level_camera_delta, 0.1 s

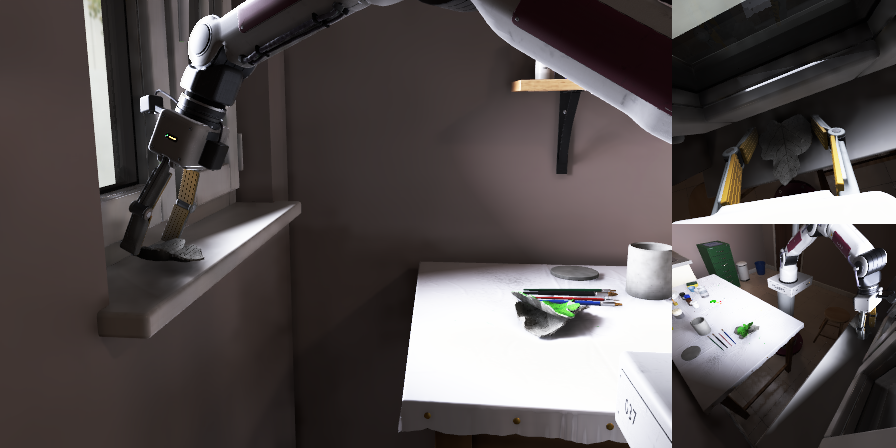R -259 184 881, -41 91 2, 28 10 96, 89. Camera 385, 0 19 98, 100 2 0

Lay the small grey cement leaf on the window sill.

R497510500500500501487
